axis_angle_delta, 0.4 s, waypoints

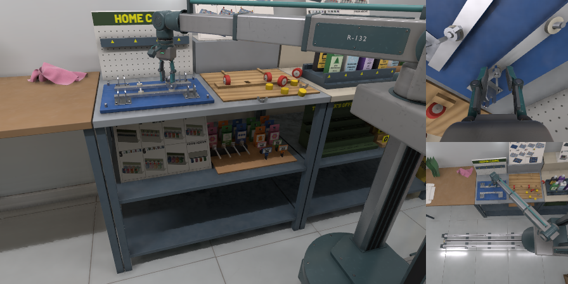R 628 -666 855, 1 0 -100, 78 -63 0, 36. Base. Camera 744 518 1202, -23 -84 -49, -97 25 1

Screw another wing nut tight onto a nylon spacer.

position: 0.0 0.0 0.0; gripper: 0.0
base: 0.0 0.0 0.0
